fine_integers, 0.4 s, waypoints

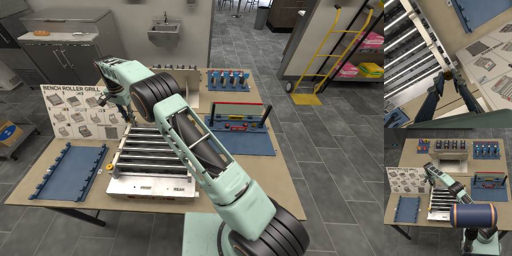R 514 483 153, 0 1 -100, 25 97 1, 23. Base. Head 3 50. Camera -2 140 716, 64 3 -76, 5 -100 0
51440,48266,15329,-3967,-31155,-190,2281,0,0,0,522,8689

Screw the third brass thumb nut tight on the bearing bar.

51100,48081,15120,-18075,-25661,-1,1555,-7,19,1,530,8686
